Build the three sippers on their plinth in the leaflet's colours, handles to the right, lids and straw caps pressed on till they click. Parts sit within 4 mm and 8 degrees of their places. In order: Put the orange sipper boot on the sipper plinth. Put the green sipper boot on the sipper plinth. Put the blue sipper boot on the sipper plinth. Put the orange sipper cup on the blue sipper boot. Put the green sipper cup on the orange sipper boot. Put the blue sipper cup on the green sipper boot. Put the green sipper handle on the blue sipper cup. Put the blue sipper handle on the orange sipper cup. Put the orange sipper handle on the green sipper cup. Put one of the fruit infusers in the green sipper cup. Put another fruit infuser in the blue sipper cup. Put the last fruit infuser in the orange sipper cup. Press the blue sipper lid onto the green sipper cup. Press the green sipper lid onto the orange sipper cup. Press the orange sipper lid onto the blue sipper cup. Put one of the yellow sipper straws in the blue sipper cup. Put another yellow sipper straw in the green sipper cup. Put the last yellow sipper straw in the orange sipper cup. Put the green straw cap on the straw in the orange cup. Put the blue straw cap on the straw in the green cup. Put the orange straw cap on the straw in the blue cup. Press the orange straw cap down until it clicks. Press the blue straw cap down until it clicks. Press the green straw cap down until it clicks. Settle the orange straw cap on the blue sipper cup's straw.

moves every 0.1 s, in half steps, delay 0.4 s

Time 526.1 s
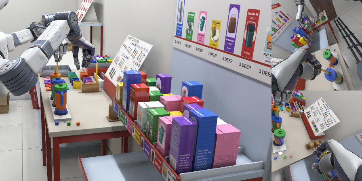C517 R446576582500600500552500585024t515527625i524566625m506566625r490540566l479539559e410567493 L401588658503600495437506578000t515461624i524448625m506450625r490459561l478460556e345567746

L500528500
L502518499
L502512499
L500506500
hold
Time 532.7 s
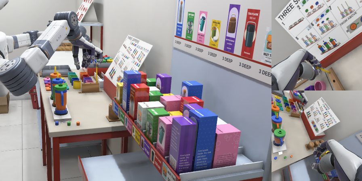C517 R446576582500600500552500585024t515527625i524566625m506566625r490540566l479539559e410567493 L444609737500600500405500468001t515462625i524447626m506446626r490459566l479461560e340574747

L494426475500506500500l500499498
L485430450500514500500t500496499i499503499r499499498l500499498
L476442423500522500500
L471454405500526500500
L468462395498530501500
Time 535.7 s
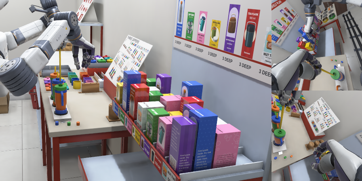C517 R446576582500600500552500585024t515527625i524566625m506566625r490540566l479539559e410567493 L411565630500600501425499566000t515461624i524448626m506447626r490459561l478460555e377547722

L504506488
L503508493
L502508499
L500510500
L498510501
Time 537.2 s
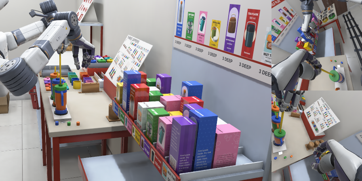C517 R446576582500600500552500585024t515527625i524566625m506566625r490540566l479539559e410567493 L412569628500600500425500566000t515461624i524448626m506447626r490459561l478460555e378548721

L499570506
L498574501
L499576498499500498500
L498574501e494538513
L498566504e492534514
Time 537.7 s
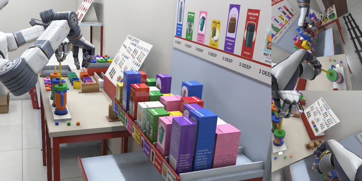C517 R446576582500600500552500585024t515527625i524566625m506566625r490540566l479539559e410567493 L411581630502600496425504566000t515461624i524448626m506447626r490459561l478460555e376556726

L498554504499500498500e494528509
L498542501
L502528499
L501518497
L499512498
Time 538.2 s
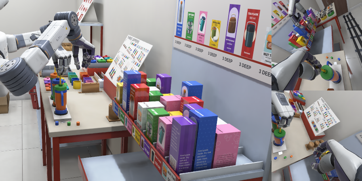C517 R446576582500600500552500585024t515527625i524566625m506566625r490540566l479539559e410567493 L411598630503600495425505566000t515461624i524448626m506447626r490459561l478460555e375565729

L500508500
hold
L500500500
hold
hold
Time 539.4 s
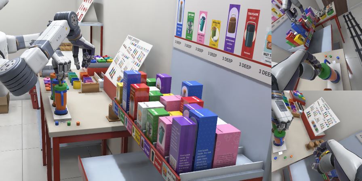C517 R446576582500600500552500585024t515527625i524566625m506566625r490540566l479539559e410567493 L411604630503600495425506566000t515461624i524447626m506446625r490459561l478460555e375570730

Lr500501501l501501501
hold
Lr500501501
Ll500500501
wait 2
R493510507500490500500 L500470500
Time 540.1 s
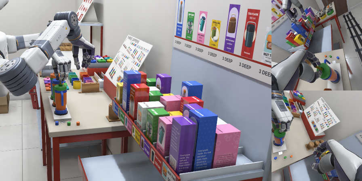C517 R446576582500600500552500585024t515527625i524566625m506566625r490540566l479539559e410567493 L411604630503600495425506566015t515468624i524438625m506438625r490460566l478461560e375570730

R486524516500480500500 L500438504
R479558523500470500500 L499416524500496500500
R475586525500466500500 L497420549501492502500
R472606527500462500500 L496436580501488502500
R470608528500460500500 L494454600502486503500
R471608530500460500500 L493466613502484503500e407498555
R473608529500460500500 L491468614502484503500e406500549
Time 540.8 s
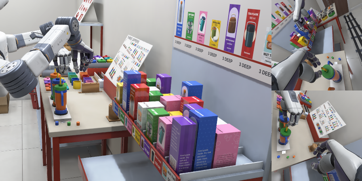C517 R443583585500600500540500592024t515527625i524566625m506566625r490540566l479539559e410568493 L411593632503600495424506565015t515468624i524438625m506438625r490460566l478461560e374565730

R472610527500460500500 L491468614504484502500e405504545
R472608527500462500500 L493470610504484502500e413506535
R472608527500462500500 L494470612504484502500
R475606528500462500500e523536526 L494468615501486502500
R475598525500464500500e522530524 L494468615503486501500
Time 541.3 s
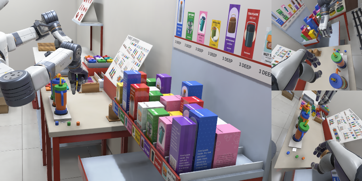C517 R436609592500600500508500600024t515527625i524566625m506566625r490540566l479539559e409576492 L409582657502600496417504555015t515468624i524438625m506438625r490460566l478461560e355562741

R479586520500470500500 L493470610504486502500
R485568514500478500500 L492476601504486502500
R492552510500486500500 L495486586502488503500
R496530505 L496510559501490502500
L498528532
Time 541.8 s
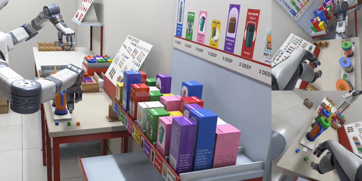C517 R430634598500600499477501597024t515527625i524566625m506566625r490540566l479539559e414584497 L407575685501600498410502544015t515468624i524438625m506438625r490460566l478461560e334564748

L498526513
hold
hold
hold
R499514498
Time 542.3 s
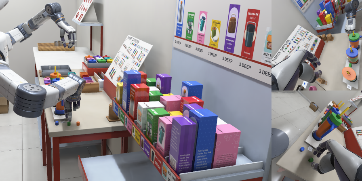C517 R428643600500600499468501595024t515527625i524566625m506566625r490540566l479539559e416589500 L406575700500600499407500537015t515468624i524438625m506438625r490460566l478461560e324567750

R497526499
R497536499
R500532500
R502522499
hold
R500502500
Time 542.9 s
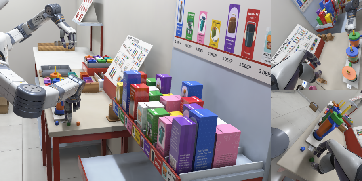C517 R428646600500600499468501595024t515527625i524566625m506566625r490540566l479539559e416589500 L406576701500600500407500537015t515468624i524438625m506438625r490460566l478461560e324567750

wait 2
Rt500507499i500496500m500495500
hold
Rt500506500i500496500m500495500
Rt500504500i500496500m500495500
Rt500503500i500496500m500495500
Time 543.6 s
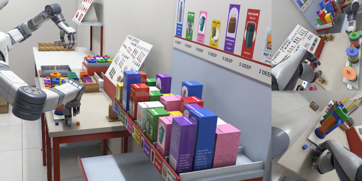C517 R428650600500600499468501595023t515527625i524566625m506566625r490540566l479539559e416591501 L406576701500600500407500537015t515468624i524438625m506438625r490460566l478461560e324567750

Rt500501500i500496500m500495500
Rt500503499i500499500m500499499
Rt501511497i499497499m500496498r500500498l500500499
R500500500t502518493i498494497m500494496r500500497l500500497
Rt502519493i498492497m500492496r500500497l501500497
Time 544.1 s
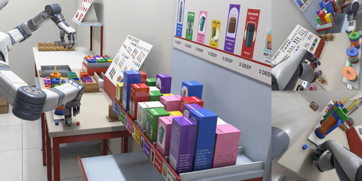C517 R428650600500600499468501595010t515534625i524561625m506559626r490540566l479539559e416591501 L406576701500600500407500537015t515468624i524438625m506438625r490460566l478461560e324567750

R500482500500502500500i498491497m499491496r500500497
R500450500500508500500t501516494i499490497r500500497l501501498
R500416500500514500500r500500497l500500498
R500392500500520500500r500500497l500500498
R498380501501522502500i497489496m501494497r500500497l500500498e496452486
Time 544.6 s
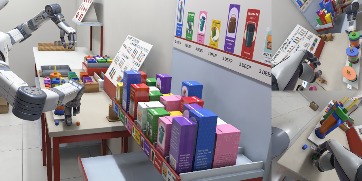C517 R428650600500600499468501595007t516537624i524561625m506558625r490540563l479539557e416591501 L406576701500600500407500537015t515468624i524438625m506438625r490460566l478461560e324567750

R498376504501524502500m501496498l500501498
R492380514500524500500
R483384529500524500500m500497499r500501498l500501498
R473392547500522500500
R466402563500522500500
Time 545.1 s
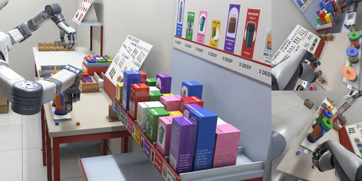C517 R428627600500600500482500598005t516538623i524561626m506554624r490540559l479540553e415582498 L406576701500600499407500537015t515468624i524438625m506438625r490460566l478461560e324567750

R460414576500524500500t500515494i498487495r499501499l500501499
R456424584500524500500e559442588
R453434583501522502500
R456446577501520502500t500515495r500502499
R465470562501516502500
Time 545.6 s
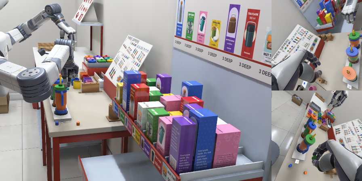C517 R423603608500600500499500600005t516538623i524561626m506554624r490541557l479541551e421575505 L406576701500600500407500537015t515468624i524438625m506438625r490460566l478461560e324567750

R479498539500512500500
R490516518
hold
R498504501
hold
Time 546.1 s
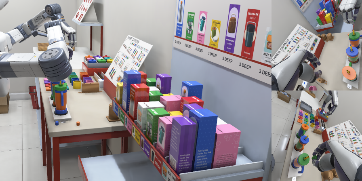C517 R413588626500600500517500599005t516538624i525561625m506554624r490543556l478542551e433562526 L406576701500600500407500537015t515468624i524438625m506438625r490460566l478461560e324567750

hold
R503508505485500502500
R505518508471500506500
R506528513462500507500
R504532514460500508500
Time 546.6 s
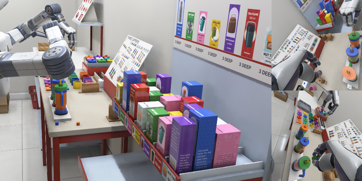C517 R412590629500600500519500598005t515538624i525561625m506555624r490543556l478542550e434562529 L406576701500600500407500537015t515468624i524438625m506438625r490460566l478461560e324567750

R503530512462500507500
R501524509468500506500
R500516504480500503500
R501510502491500501500
R500504496
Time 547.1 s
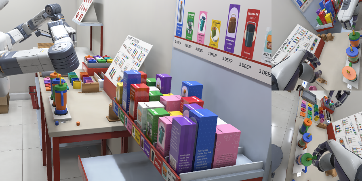C517 R412595630495598478519522596005t515538624i525560625m506555624r490543556l478542550e437558540 L406576701500600500407500537015t515468624i524438625m506438625r490460566l478461560e324567750

R497502492502500499500
R498500489517500497500
R497500488532500494500i497487495m500498499
R499502487540500492500e488526420
R497504488540500492500
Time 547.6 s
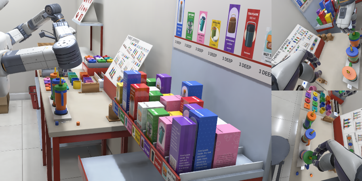C517 R412598630493593463518537591005t515538624i525560625m506555624r490543556l478542550e438557548 L406576701500600500407500537015t515468624i524438625m506438625r490460566l478461560e324567750

R497508492538500493500
R497512495532500494500
hold
R497504499506500499500
hold
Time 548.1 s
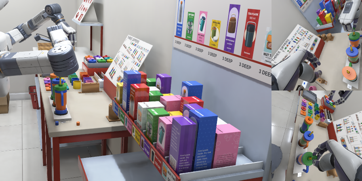C517 R412599628498599489519511597005t514538624i525560625m506555625r490543556l478542550e436564531 L406576700500600499407500537015t515468624i524438625m506438625r490460566l478461560e324567750

Rt503515494m500496498
hold
hold
Rt502511496i497490496m500498499
Rt501504499i499497499m500499500
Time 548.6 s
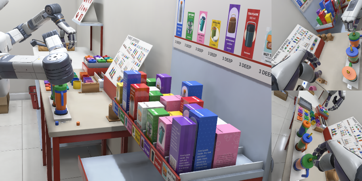C517 R412601628501600500520500598005t514538624i525560625m506556625r490543556l478542550e434567527 L406576701500600499407500537015t515468624i524438625m506438625r490460566l478461560e324567750

Rt500499500i500501500m500501500
Rt500497500i500503500m500503500
Rt499495500i500504500m500505500
Rt500492500i499507500m500511500r500498504l500499504
Ri499504500m501508501l500499503
